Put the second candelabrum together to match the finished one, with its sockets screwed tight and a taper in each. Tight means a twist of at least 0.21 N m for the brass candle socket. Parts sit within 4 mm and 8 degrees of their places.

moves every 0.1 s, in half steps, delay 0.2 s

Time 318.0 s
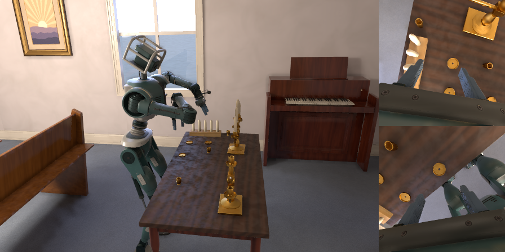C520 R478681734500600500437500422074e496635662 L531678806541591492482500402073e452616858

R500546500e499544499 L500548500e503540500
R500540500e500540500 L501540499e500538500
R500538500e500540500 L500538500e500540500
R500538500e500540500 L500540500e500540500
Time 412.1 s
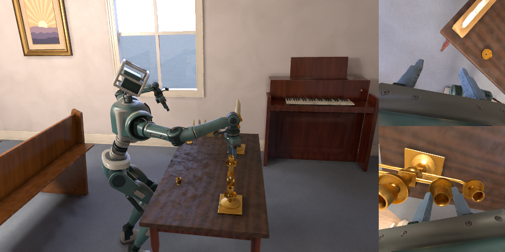C520 R552674600501600500462500593040e481643609 L450675838539591514535500406073e357645843

R500500500500392500500
R500500500500390500500
R499500499500390500500
R500500500501390501500
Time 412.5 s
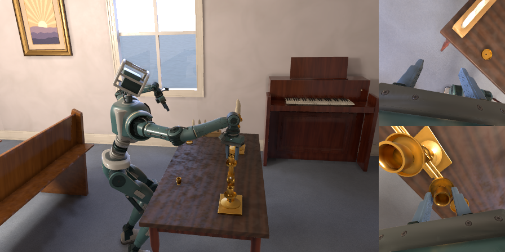C520 R552674600501600500408501538040e481643609 L450675838539591514535500406073e357645843

R500500500501392501500
R501500501500392500500
R500500500500390500500
R500500500500390500500
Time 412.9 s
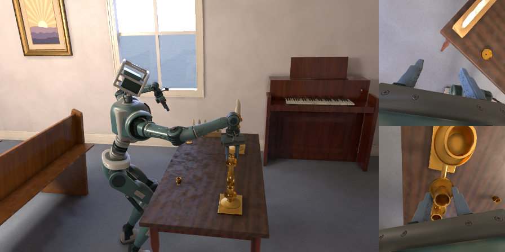C520 R552674600501600500414501448040e481643609 L450675838539591514535500406073e357645843

R500500500500392500500
R500500500500392500500
R500500500501390501500
R500500500501390501500
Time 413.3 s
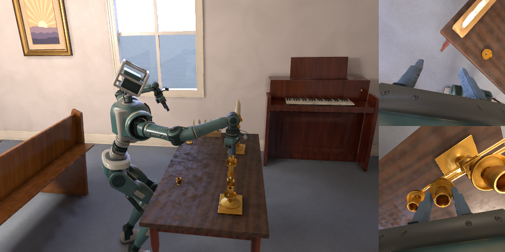C520 R552674600501600500471500404040e481643609 L450675838539591514535500406073e357645843

R500500500500390500500
R500500500500392500500
R500500500501392501500
R500500500501390501500
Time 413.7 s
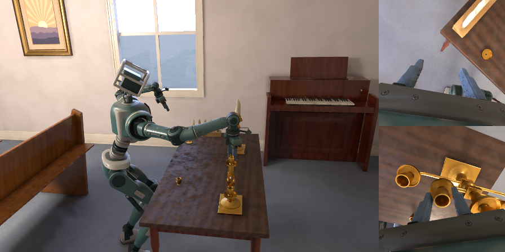C520 R552674600501600500559500420040e481642609 L450675838539591514535500406073e357645843

R500500500500390500500
R500500500500408500500
R500500500500438500500e501492499
R500500500500454500500
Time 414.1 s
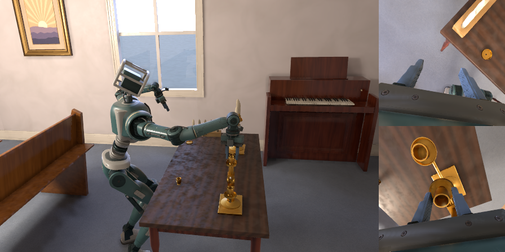C520 R552674600501600500598499478040e481642609 L450675838539591514535500406073e357645843

R500500500500460500500
R500500500500472500500
R500500500500486500500
hold
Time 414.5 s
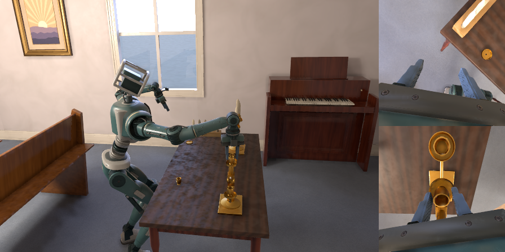C520 R552674600501600500599499513040e481641609 L450675838539591514535500406073e357645843

hold
R500500500500502500461
hold
hold
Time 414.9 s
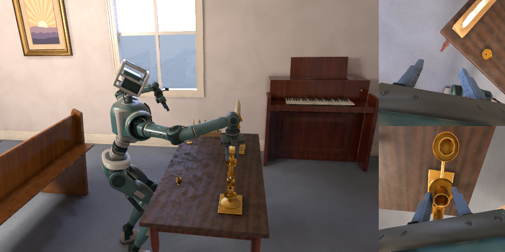C520 R552674601501600500599499517039e481641609 L450675838539591514535500406073e357645843

hold
R501500499500500500500
hold
R501500499500506500500
R501500499500530500500
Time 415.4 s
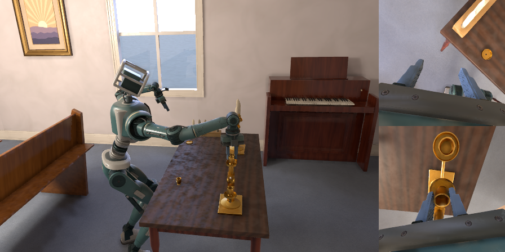C520 R552674600501600500599499516030e481641609 L450675838539591514535500406073e357645843

R501500499500558500500
R501500499500584500500
R501500499500602500500
R501502499499608499500
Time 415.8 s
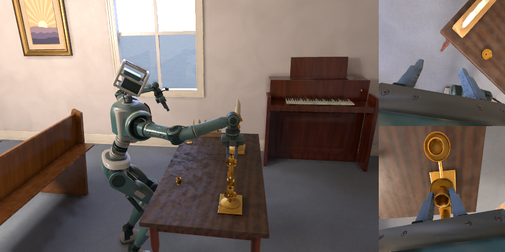C520 R552674600500600500594500467030e481642609 L450675838539591514535500406073e357645843

R500502500499610499500
R500502500499612499500
R500502500499610499500
R500502500499610499500
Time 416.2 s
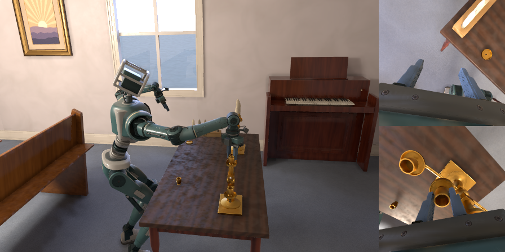C520 R552674600500600501539501408030e481642609 L450675838539591514535500406073e357645843

R500502500497610500500
R500502500497608500500
R500502500497608500500e499496499
R500502500497610500500
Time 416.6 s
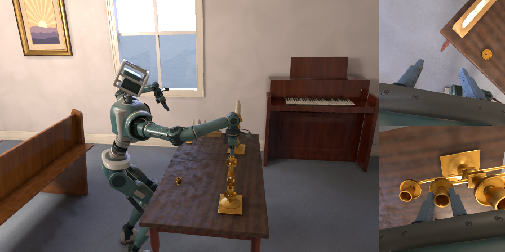C520 R552674600500600501468501405030e481643609 L450675838539591514535500406073e357645843

R500500500497610500500
R501500501497610500500
R501502501497610500500
R501502501497608500500
